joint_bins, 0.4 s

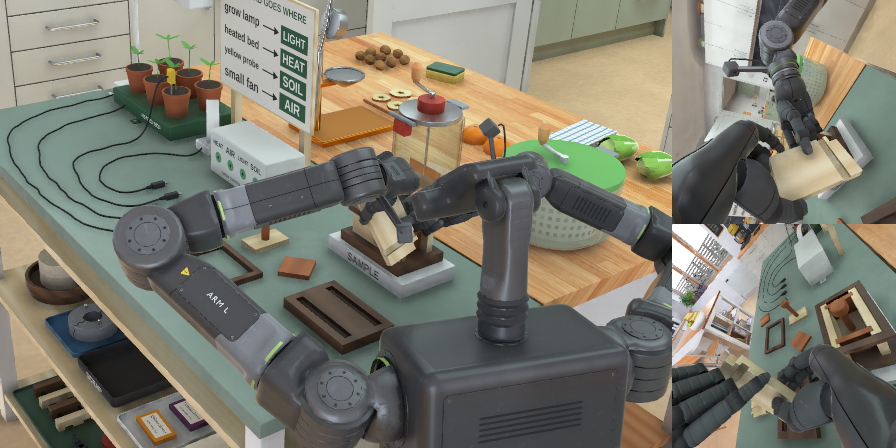R joints 100 52 -67 114 108 -48 90, 457 -21 181, -32 91 -28, 90 20 -38, 9, tips 16 38 123, 22 62 124, 4 62 123, -10 41 66, -21 39 59. L joints 126 39 -76 124 73 -65 20, 454 15 214, 63 -1 -78, -32 91 -27, 45, tips 16 -6 124, 15 -87 125, 7 -45 62, -10 -43 56, -22 -41 51. Torso joints 176. Base. Camera -887 557 947, 83 -29 -47, -30 -95 5

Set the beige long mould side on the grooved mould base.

127 117 133 117 133 118 89 0 128 128 128 128 128 128 128 128 128 128 128 128 128 128 128 140 131 139 122 154 116 120 157 128 137 128 128 119 128 128 128 131 128 129 130 127 128 130 128 128 128 128
